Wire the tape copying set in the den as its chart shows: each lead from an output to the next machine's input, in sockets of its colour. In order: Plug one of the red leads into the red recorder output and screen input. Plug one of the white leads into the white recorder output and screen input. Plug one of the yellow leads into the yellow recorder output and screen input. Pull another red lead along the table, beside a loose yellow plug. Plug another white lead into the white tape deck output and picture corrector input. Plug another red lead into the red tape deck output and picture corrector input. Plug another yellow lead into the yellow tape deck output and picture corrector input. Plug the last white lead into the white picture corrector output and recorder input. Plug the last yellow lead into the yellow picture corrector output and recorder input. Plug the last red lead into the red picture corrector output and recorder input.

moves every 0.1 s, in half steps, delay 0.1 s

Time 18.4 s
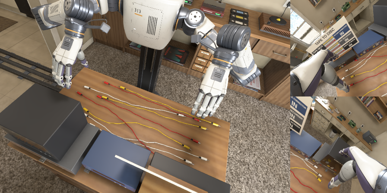C552 R446615357500600500463500407096t515488623i521606624m504606625r487607622l472604602e399603430 L557613335500600500536500593096t515512623i521394624m504394625r487393622l472396602e622620383

hold
Lm500502500
Li498500500m500519499r500511501l500502501
Li496500500m500544485r500542494l502524507
Li495500500m501556462r502564467l506554496
Lm502542456r503552448l507562468
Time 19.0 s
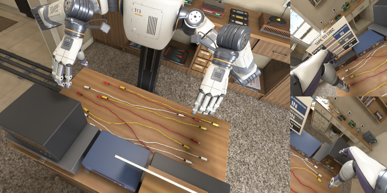C552 R446615357500600500463500407096t515488623i521606624m504606625r487607622l472604602e399603430 L557613335500600500537500593086t515512623i518395624m504426618r487421620l473410608e622620383

Li498500500m502519468r502523454l504539454
Lr501504475l502512462
Lm501501493
Lm500500495r500500498
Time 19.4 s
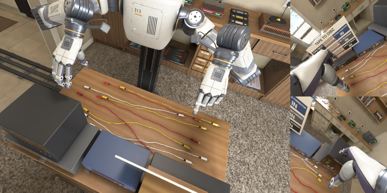C552 R446615357500600500463500407096t515488623i521606624m504606625r487607622l472604602e399603430 L557613335500600500536500593071t515512623i516395624m506457578r490460568l479461562e622620383

Rm500498500 Lr500500498l500500498
Ri498500500m500481499r500489501l500498501
Ri496500500m500456485r500458494l502476507
Ri495500500m502444462r502436467l506446496
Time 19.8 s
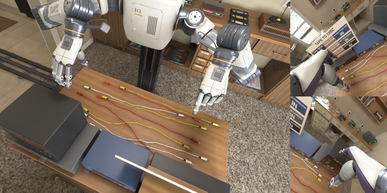C552 R446615357500600500463500407092t515488623i519606624m504585623r487591623l472598605e399603430 L557613335500600500537500593072t515512623i516395624m506456574r490460566l478461560e622620383

Rm502458456r503448447l507438468
Ri498500500m502481468r502475456l504461454
Rl502488462
Rm500498493
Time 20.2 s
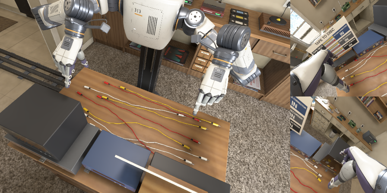C552 R446615357500600500463500407071t515488623i516605624m506544579r490539571l478539565e399603430 L557613335500600500537500593072t515512623i516395624m506456574r490460566l478461560e622620383

Rm500500495r500501495l501500494
R500494500r500500498l500500498 L500494500
R500482500r500500498e500482500 L500482500e500482500
R500464500r500500498e500464500 L500464500e500464500
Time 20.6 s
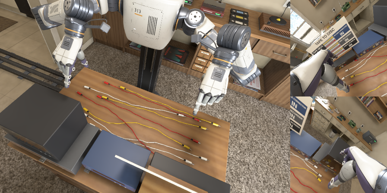C552 R446614357500600500463500407072t515488623i516605624m506544574r490540568l479539560e399603430 L557613335500600500537500593072t515512623i516395624m506456574r490460566l478461560e622620383

R500448500r500500498e500450500 L500448500e498450498
R500444502e502448498 L500442502e496448496
R500442500r500501499e502446498 L500442500e496448496
R500448500e500448500 L500448500e500448500
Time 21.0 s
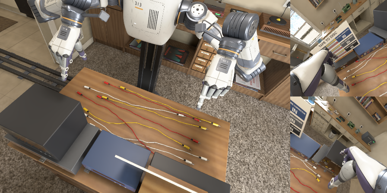C552 R446603357500600500463500407072t515488623i516605624m506544574r490540566l478539560e399592430 L557601335500600500537500593072t515512623i516395624m506456574r490460566l478461560e621609382

R500456500e498452502 L500456498e504452504
R500472500e498466502 L500472500e506462508
hold
hold
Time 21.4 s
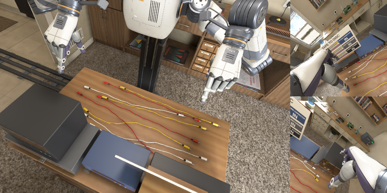C552 R446597357500600500463500407072t515488623i516605624m506544574r490540566l478539560e399586430 L557595335500600500537500593072t515512623i516395624m506456574r490460566l478461560e622602383

hold
hold
hold
R500500502t500503501i500497501 L500500502t500497501i500503501
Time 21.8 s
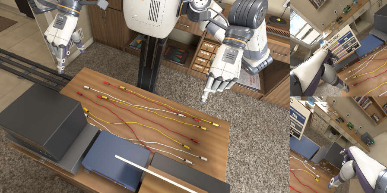C552 R446597357500600500463500407072t515488623i516605624m506544574r490540566l478539560e399585430 L557595335500600500537500593072t515512623i516395624m506456574r490460566l478461560e622602383

R500502502t500512501i499489501 L500502502t500488501i499511501e508492504
R500504500i499489501 Le508490504
Rt500512500i500487497 Lt500488500i500513497
Rt500509496i500488489 Lt500491496i500513489
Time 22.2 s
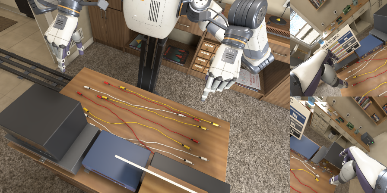C552 R446598357500600500463500407055t515499624i515594625m506544574r490540566l478539560e399586430 L557596335500600500537500593055t515501624i515405625m506456574r490460566l478461560e623601383

Rt500511490i501486483 Lt500489490i501515483
Rt501512483i501489486 Lt501488483i501511486
Rt500509486i501490493 Lt500491486i501510493
Rt500511491i501490498 Lt500489491i501510498
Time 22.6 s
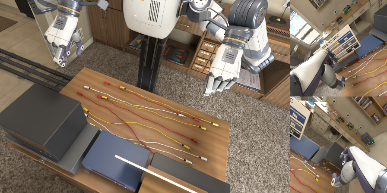C552 R446597357500600500463500407032t516513612i516577608m506544574r490540566l478539560e399586430 L557596335500600500537500593032t516487612i516423608m506456574r490460566l478461560e623601384

Rt501511497i502488500 Lt501489497i502511500
Rt502511499i501495500 Lt502489499i501505500
Ri500498500 Lt501494500i500501500
R504502500500500496500t500501499i501495498m500500499r500500499l501500499 Lt500499499i501505498m500500499r500500499l501500499
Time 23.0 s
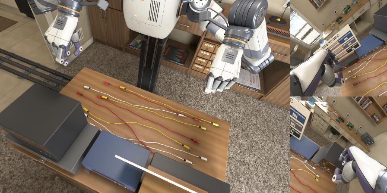C552 R446598357500600500463500407014t517526607i518567608m506544574r490540566l478539560e399586430 L557596335500600500537500593014t517474607i518433608m506456574r490460566l478461560e623601384

R512504498498500492500t499497500i500498500m501500500r500500501l501500500 Lt499503500i500502500m500500501r500499500l501500500
R522510494496498486500t500501500i500498500m500500501e496508504 Lt500499500i500502500m500500501
R530512493496498478500t500503500m500500501r500500501e498512504 Lt500497500m500500501r500500501e504498502
R538516491495498470500i500499500e496516506 Lt501496500
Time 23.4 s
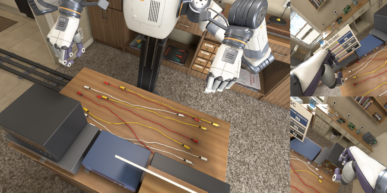C552 R449599356506600498464501407013t517526607i518564608m506543574r490540566l479539560e399587430 L557596335500600500536500593013t517474607i518436608m506457575r490459566l479461560e623601383

R548514491495500464500t500507497i501492496m500500498r500500498l500500498e498526506 Lt501493497i501508497m500500498r500500499l500500499
R558518493495500456500t500501500i500501500m500500499r500500499l499500500e498530506 L500502500t501499500i499500500m500500499r500500499l500500499
R568512495495500448500i500502501m500500501l500500501e498536508 Li500499500r499500500l500500499
R572510497495502440500m500500501r500500501l500500501e496540512 Lt500502501m500500501r500500501l500500501
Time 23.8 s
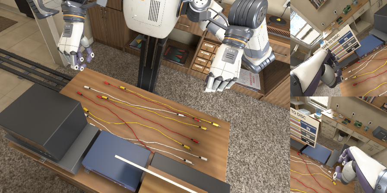C552 R462602355536593495466508406008t517531606i518563607m506543574r490540565l478539559e398593431 L557596335500600500536500593008t518470606i518437607m506457573r490460565l479461559e624601384

R576498499497502434500e498544514
R578494505501504426500e498546516
R578480509504506418500e500552518
R574470511508508412500e500552520
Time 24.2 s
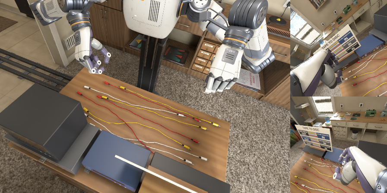C552 R476600355569572494470521407009t517530606i518564608m506543574r490540566l478539560e398599433 L557596335500600500537500593009t518470606i518436607m506457574r490460566l479461560e624600384

R566456511512508406500e500556524
R552446513516508400500e501556528
R536434513522510396500e503558530
R518426514526510391500e507560532
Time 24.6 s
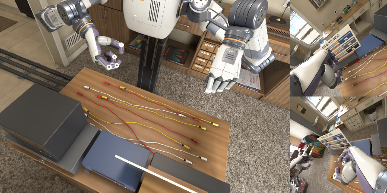C552 R490587357599509492489547413009t517530606i518564608m506543574r490540566l478539560e398612439 L557596335500600500537500593009t518470606i518436607m506457574r490460566l479461560e624600384

R498420512530508387500e507560534
R472424507532506385500e507558538
R448428501536506381500e509558540
R422440497538506377500e511558544
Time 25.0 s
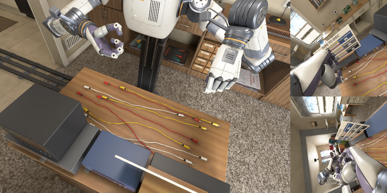C552 R486569358579441481527560425009t517530606i518564608m506543574r490540566l478539560e400622446 L557596335500600500537500593009t518470606i518436607m506457574r490460566l479461560e624600384

R400456496538506375500e513556546
R382476492538504375500e515556548
R370498490534504377500e517552546
R362522491532506377500e519552546
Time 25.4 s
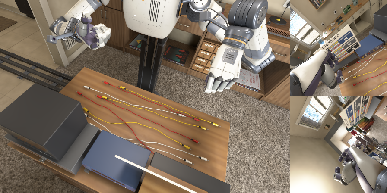C552 R462562356512409459567538436009t517529606i518564608m506543574r490540566l478539560e402632454 L557596335500600500537500593009t518470606i518436607m506457574r490460566l479461560e624600384

R362546497530510379500e521548544
R366570503528512381500e523544542
R378590508524514388500e523540540
R392606514522518394500e525538536
